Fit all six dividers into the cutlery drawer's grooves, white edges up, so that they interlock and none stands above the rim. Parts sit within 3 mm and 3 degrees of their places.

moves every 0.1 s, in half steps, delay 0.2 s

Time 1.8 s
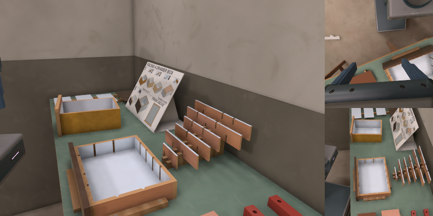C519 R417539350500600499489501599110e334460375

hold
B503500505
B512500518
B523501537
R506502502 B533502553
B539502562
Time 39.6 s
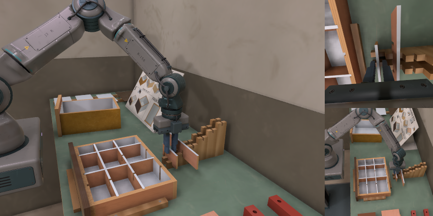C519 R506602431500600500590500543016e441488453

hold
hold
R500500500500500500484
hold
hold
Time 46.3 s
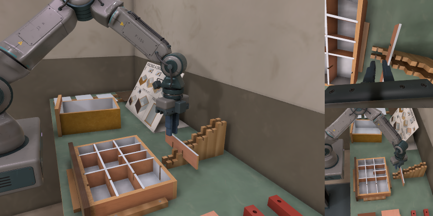C519 R509586434500600500577500563016e435480450

R514550503501516498500
R503548499501504498500
R499538497
R500522500
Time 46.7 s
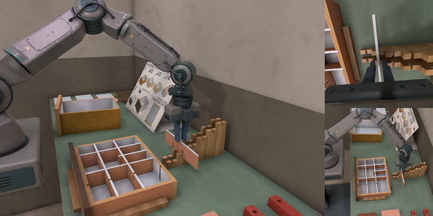C519 R515593435500600500590500543016e441490454

hold
hold
hold
R500500500500500500484
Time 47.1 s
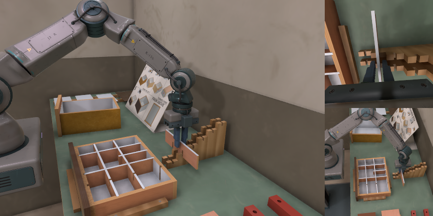C519 R515598435500600500590500543016e443493455

hold
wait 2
R500496500
R500474500
R498450499500498500500
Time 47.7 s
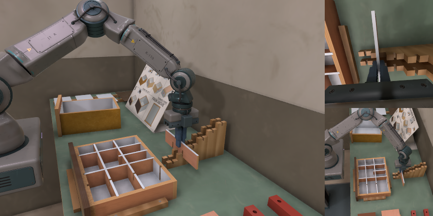C519 R515598435500600500590500543005e443493455

R489434490500488500500
R476434477500474500500
R457456458500454500500
R442482442500438500500e471446462
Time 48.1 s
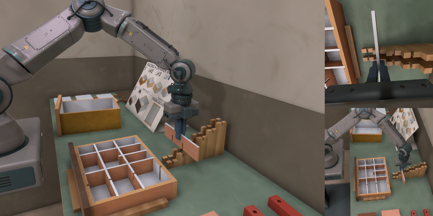C519 R514589434500600500589500546005e439487453

R435496436499430502500
R434498435499428502500
R434498435500428500500
R434498435500430500500
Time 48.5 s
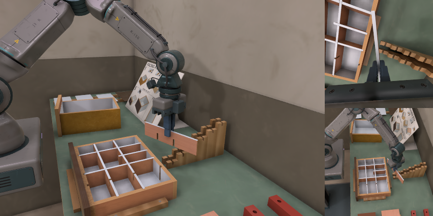C519 R503583423500600500561500579005e433475445

R434500435499430502500
R435500436499428502500
R437498436500430500500
R440500441500434500500
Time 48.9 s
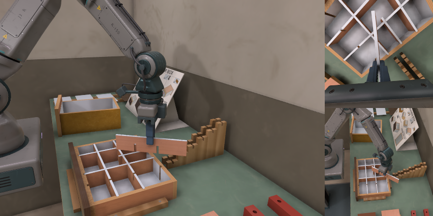C519 R490583410500600500519500598005e427464431

R450512453498448499500
R467524467498464499500
R484528484499480502500
R496526494
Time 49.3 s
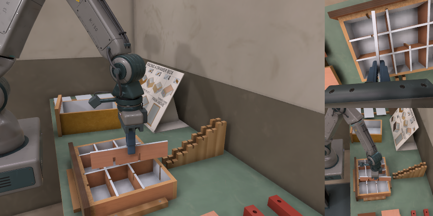C519 R476584396500600500465500594005e422458419

R501520498
R500512500
hold
R500502500
